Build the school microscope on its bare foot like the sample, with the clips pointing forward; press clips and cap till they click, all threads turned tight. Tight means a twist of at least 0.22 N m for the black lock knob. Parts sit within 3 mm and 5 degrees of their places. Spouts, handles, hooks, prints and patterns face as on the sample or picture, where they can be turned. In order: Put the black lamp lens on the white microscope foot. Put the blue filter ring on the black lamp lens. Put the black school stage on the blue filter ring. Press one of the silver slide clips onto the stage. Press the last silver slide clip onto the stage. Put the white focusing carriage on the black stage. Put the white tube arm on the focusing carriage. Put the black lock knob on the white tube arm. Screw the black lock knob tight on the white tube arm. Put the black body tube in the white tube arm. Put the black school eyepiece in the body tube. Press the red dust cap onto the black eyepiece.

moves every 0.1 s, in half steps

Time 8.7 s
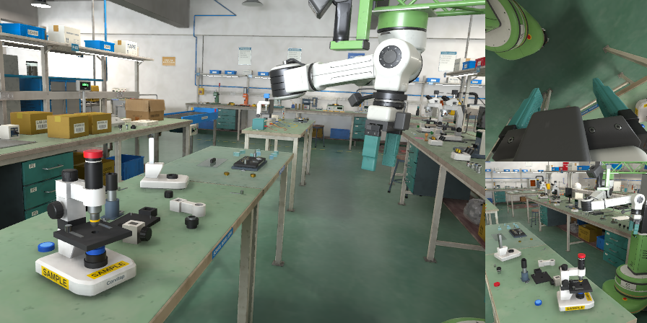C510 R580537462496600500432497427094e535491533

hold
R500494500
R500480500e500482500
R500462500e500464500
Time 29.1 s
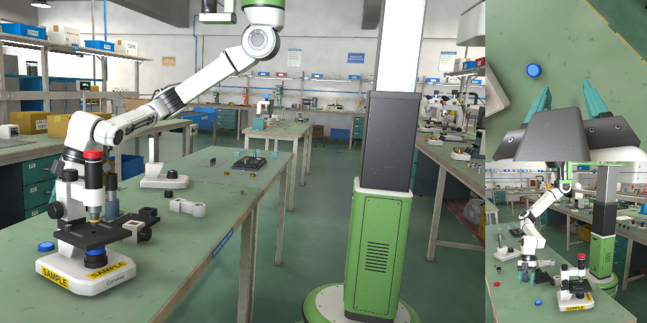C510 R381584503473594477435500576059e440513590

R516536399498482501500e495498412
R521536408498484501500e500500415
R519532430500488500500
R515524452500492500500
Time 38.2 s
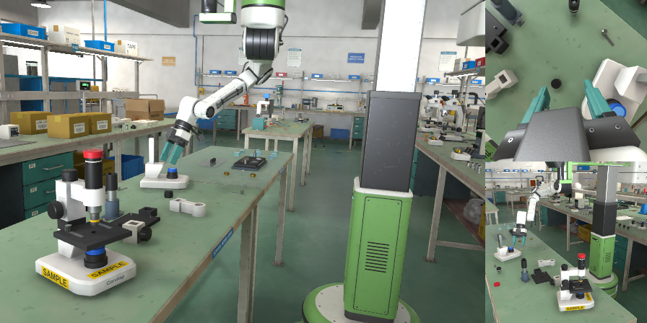C510 R433570615465590472437500578065e518479673

R496508382493468506500
R498512382493466506500
R501520383493466506500
R501524385493468504500
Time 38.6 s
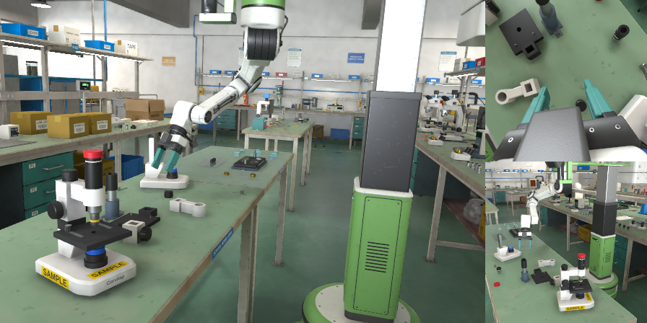C510 R433573590470587460420500560065e506489669

R500530387493468504500
R501536391493468504500
R502544401493470504500
R503548411492472502500
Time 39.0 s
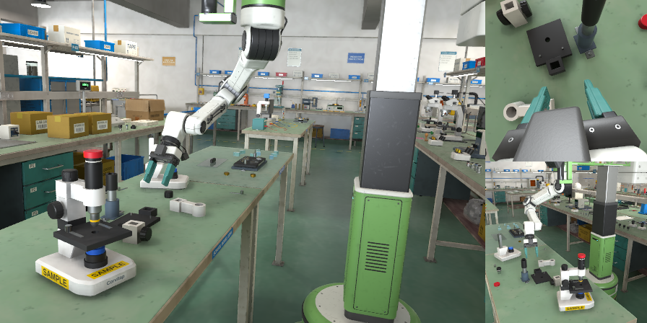C510 R433581567478584450409500540065e491500662

R502542437494478502500
R501532460496486501500
R501518481498494501500
hold
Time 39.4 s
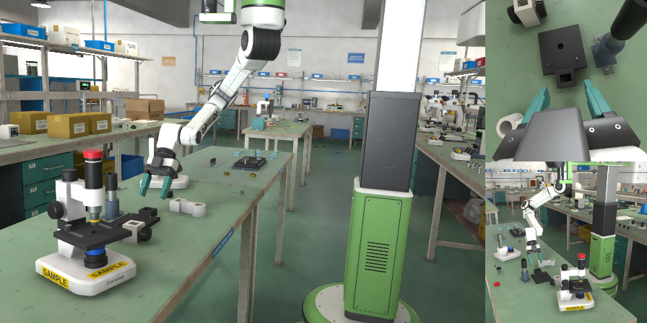C510 R433588557483582445404500530065e484505656

hold
R501498502500500500500
hold
R500506494
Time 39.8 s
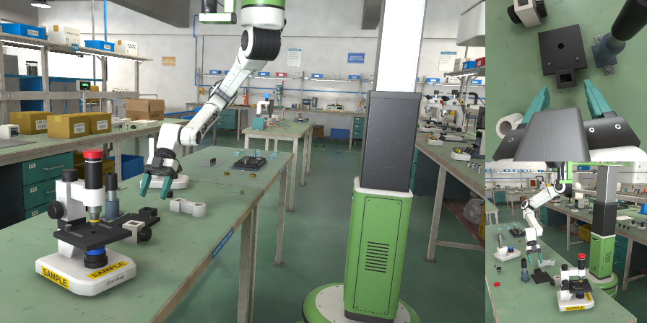C510 R433588557483582445404500529065e484505656

R497520484
R496534480
R494542481
R495540485500500500460
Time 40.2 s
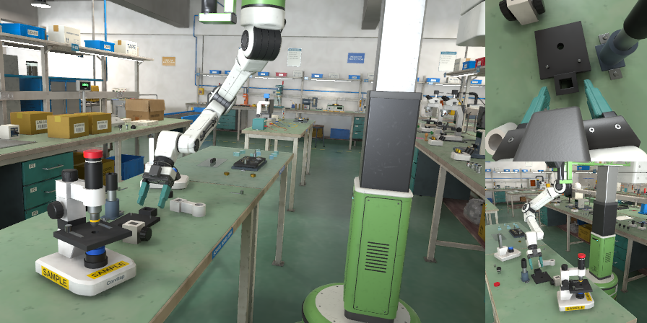C510 R432595554483582445404500529065e483510652

R496532487500498500460
R497520490500500500460
hold
R500502500500500500460
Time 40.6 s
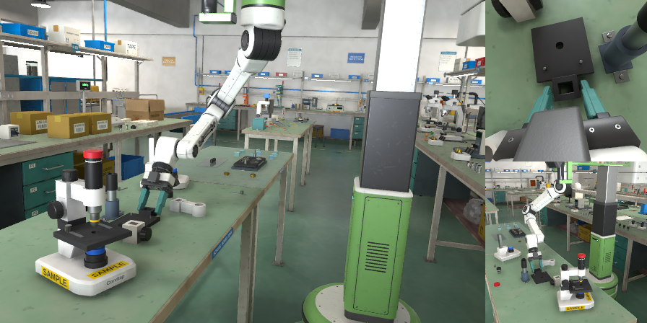C510 R431599552483582445404500529049e482514649

R501500502500500500460
R502500499500500500460
R502500499500500500490
R502500499500500500490
R500500500500500500490
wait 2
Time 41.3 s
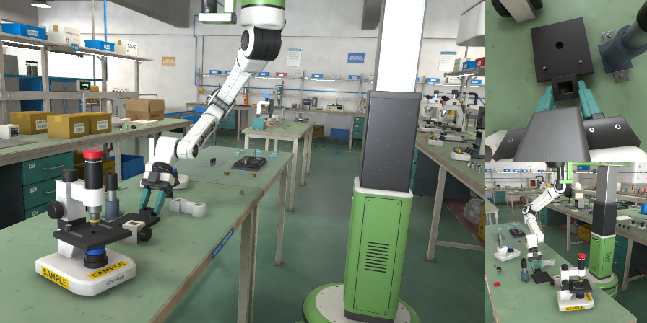C510 R431599552484582445404500529044e482513649

hold
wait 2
R500474500
R500446500
R500418500500494500500
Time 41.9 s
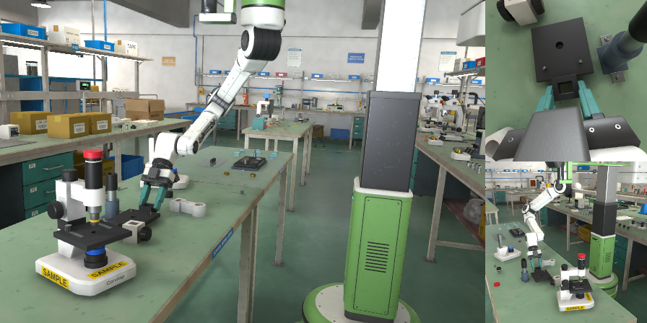C510 R431594552484582445404500529044e482511651

R499406504500488500500
R500408515498478501500
R498420528498468501500e421354522
R493432540498462501500e410330506
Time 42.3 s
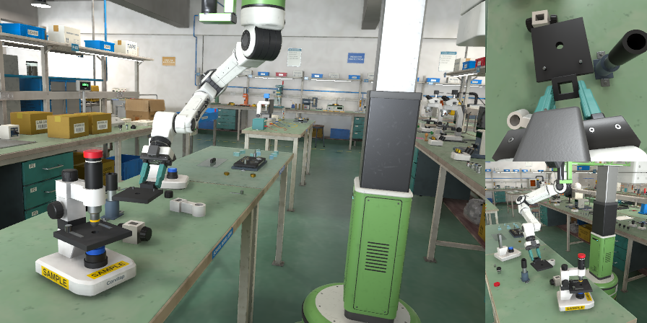C510 R431576555492582443401500515044e470489657

R491438547500462500500e417328487
R491450547500468500500e431346473
R490460543500474500500
R489468539500478500500e477426480
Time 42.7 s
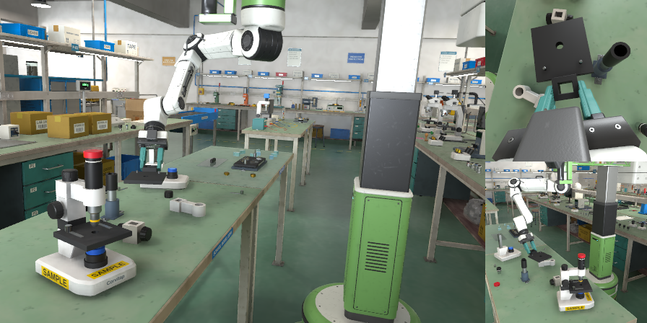C510 R430565564506582443400500491044e455457652

R487464546500474500500e519478515
R490460557499466498500
R488454564499462498500
R487456569498462499500
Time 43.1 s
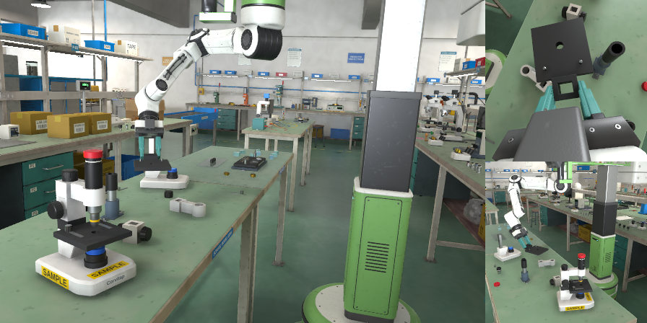C510 R427557575519582446405501468044e461455657

R486458571498462501500e524500516
R486460571500462500500
R484460574500462500500
R483462576499462498500e502494501
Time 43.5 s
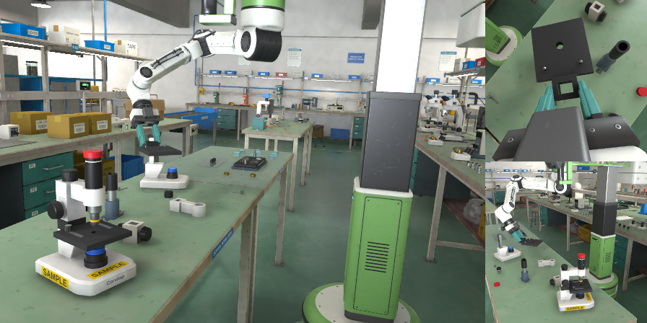C510 R424548590532582453418500443044e465454659

R483466576499462498500e497490497
R482468574500462500500e492490494
R484470578500462500500e492494494
R482472580502462499500e489496493
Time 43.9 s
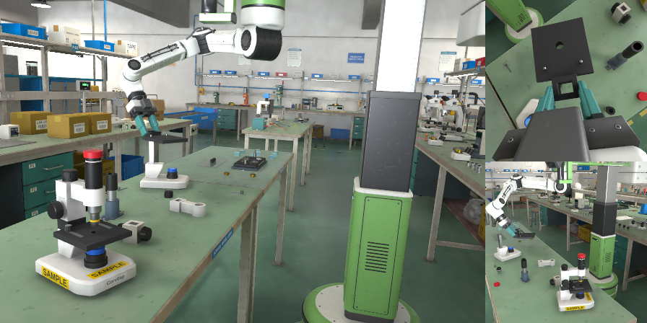C510 R421541606544582463437500423044e464452658

R482476580502464499500e484496490
R480478581500464500500e482498489
R480480581500462500500e482502489
R480484581500462500500e484500488
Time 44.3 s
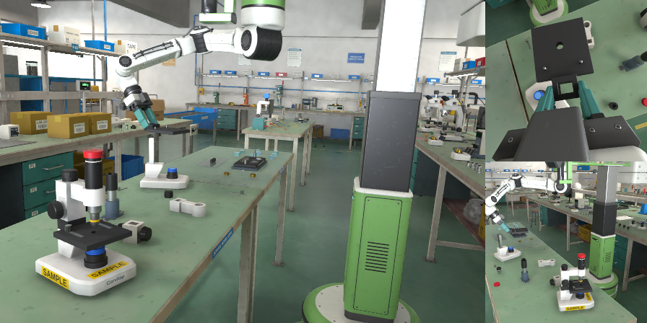C510 R417537623553582477460500408044e461452657

R481492583502462499500e481504487
R480500585502462499500e481510487
R480510581502462499500e484520488
R479520577500464500500e481526487
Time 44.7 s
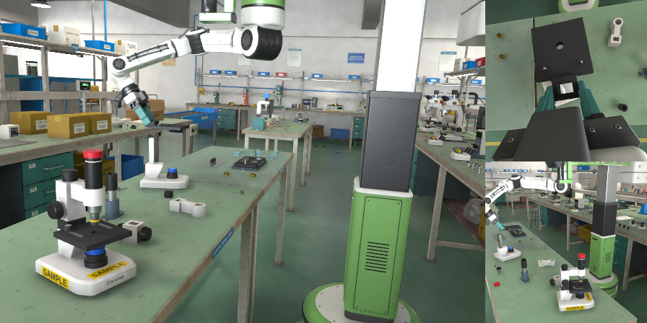C510 R413536641557582493486501401044e458454654

R484526559500470500500e484524488
R490526543502478499500
R494518523502486499500
hold
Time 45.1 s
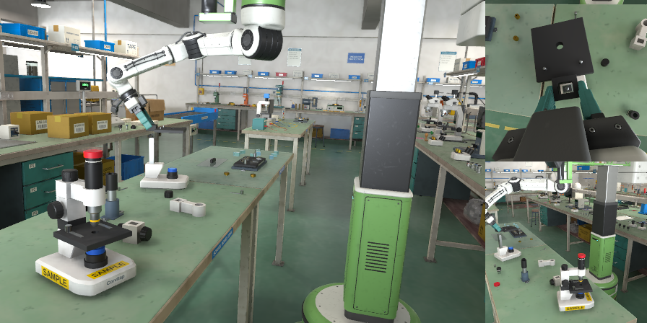C510 R410541650558582502503501400044e455458652

hold
hold
R502506501
R504514501
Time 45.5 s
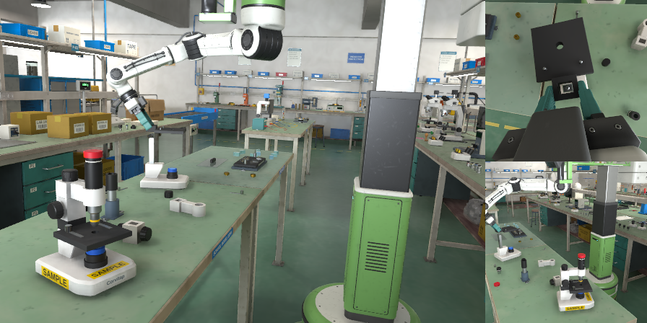C510 R410542650558582503504501400044e455459652

R504524501
R500530500
R499530498
R501526498
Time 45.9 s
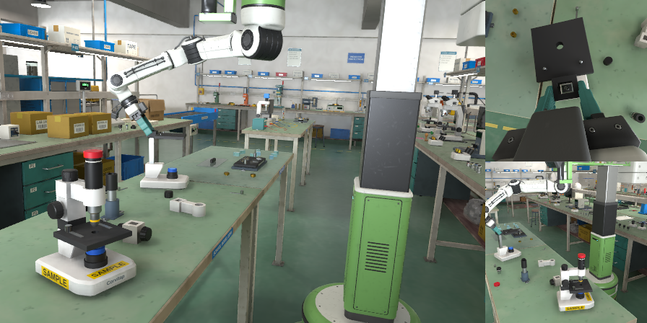C510 R411548650558582503504501400044e454463652

R502530499e494518493
R500540500e493522490
R500554500e492534486
R500564500e490544482
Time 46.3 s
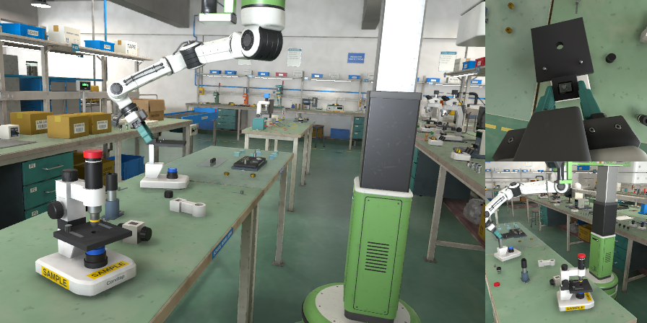C510 R411556650558582503504501400044e453468650

R502572499e487550479
R502568499e489550478
R500556500e489544478
R500542500e492532481
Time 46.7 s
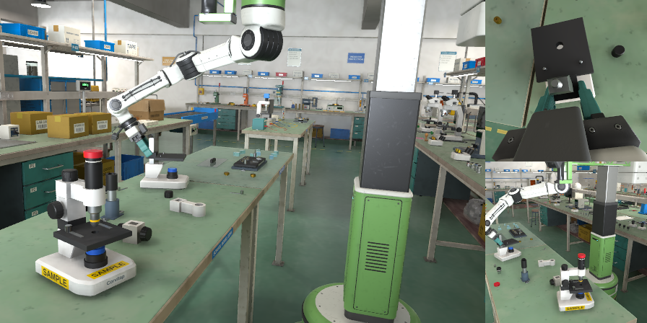C510 R411571650558582503504501400044e451478645

R500528500e494520485
R502520499
hold
R500502500
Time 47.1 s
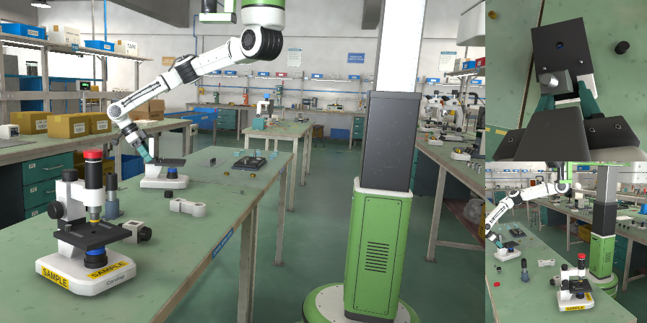C510 R411575650558582503504501400044e450482643

hold
hold
R500498500
hold
hold
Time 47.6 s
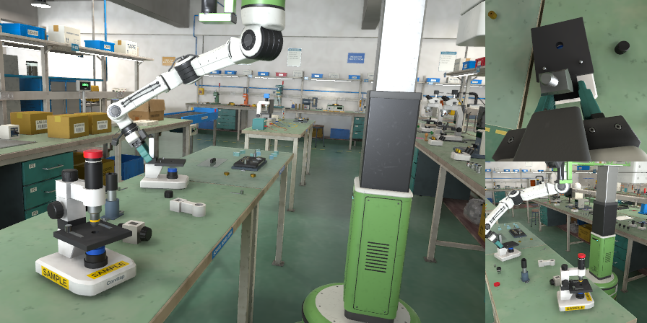C510 R411575650558582503504501400044e450482643

hold
R500500500500500500514
hold
hold
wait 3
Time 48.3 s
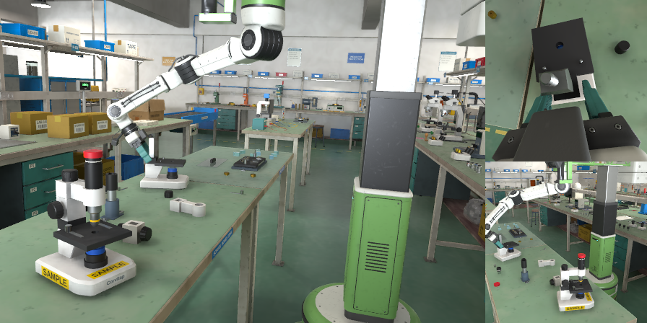C510 R411575650558582503504501400058e450482643

hold
hold
R491478498
R479456498
R468434497
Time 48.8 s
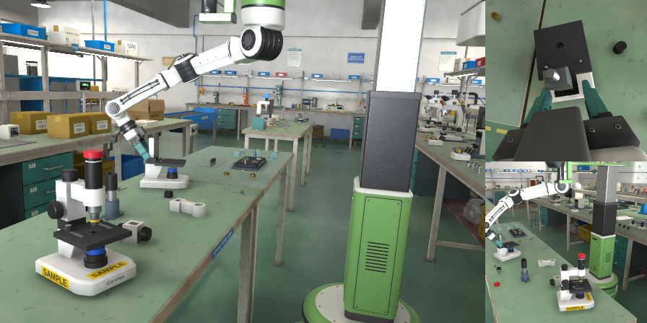C510 R409571650558582503504501400058e449480643

R463428496500500500473e480462489
R466440491499500504500e488460495
R470466484500500513500
R477500471499498523500
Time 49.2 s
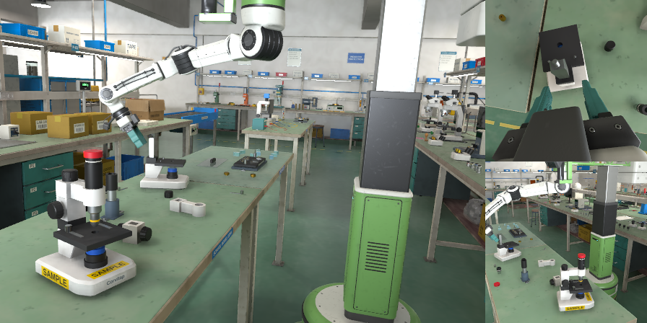C510 R401559648554584503504501400053e447472643

R478528461498498534500
R479542456497498539500
R477544459497498539500e535502533
R478548463497498539500e534506530
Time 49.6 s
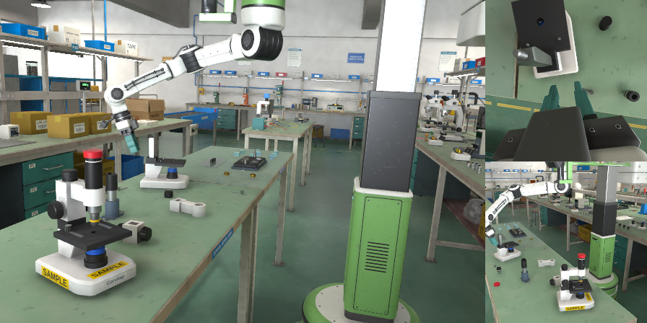C510 R397567640531595502506501400031e454471650

R481550464497498539500
R481550464497498539500
R481548464497496539500
R481550466497496539500
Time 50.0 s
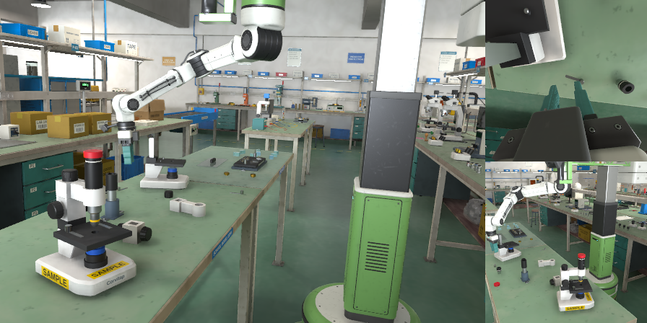C510 R392577632504600501507501400031e461476655

R480550468495498539500
R480550468495498539500
R481546470497498539500
R486540475497498532500
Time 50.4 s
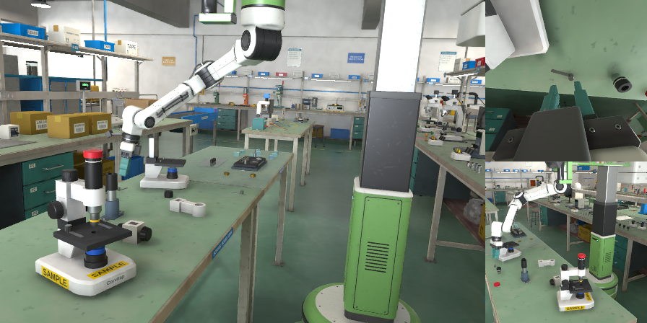C510 R388587626477597498509500400031e470487657

R492530486497498524500
R494518493500500513500
R498506499500500506500
R500500500501500502500
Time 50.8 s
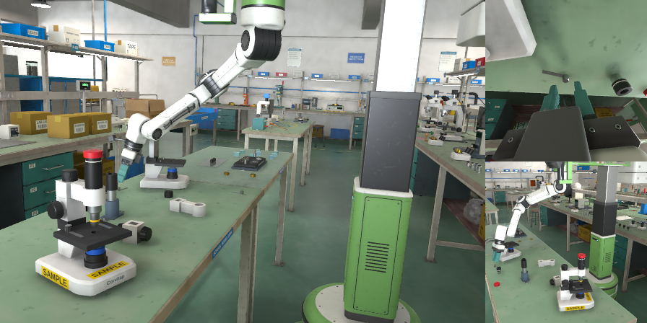C510 R387591623466594497510500400031e474495657

hold
hold
R496508499500510500500
R494518500500520500500
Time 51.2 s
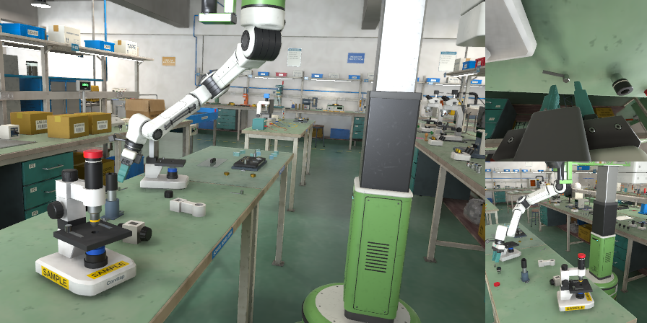C510 R386592624466594498507500400031e475496657

R495526497500524500500
R496530499500524500470
R494530500500516500500
R492526500
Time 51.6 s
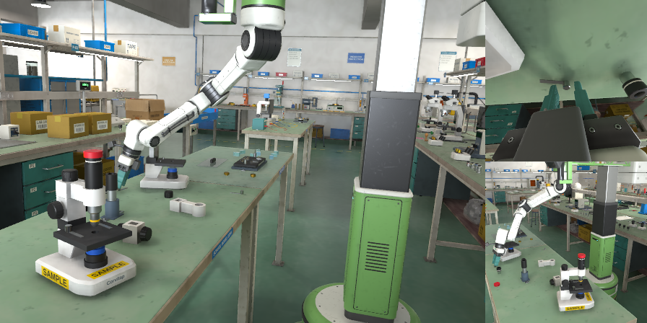C510 R385598623466594503492500400031e474503653

R494514502
R498506501
hold
hold
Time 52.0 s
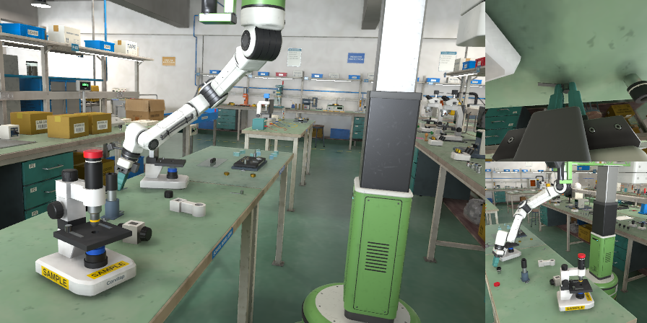C510 R384600624466594503492500400013e473504651

hold
hold
R500476500500506500500
R504452499500512500500
R512436498500524500500
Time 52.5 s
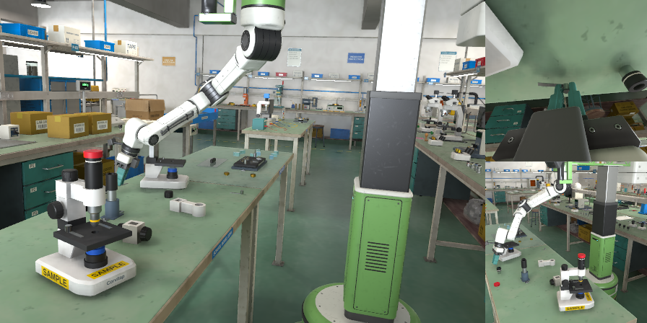C510 R385594623466594505485500401013e474502653

R522434496500534500500
R534436494498538501500
R543440496500538500500
R549446498500538500500
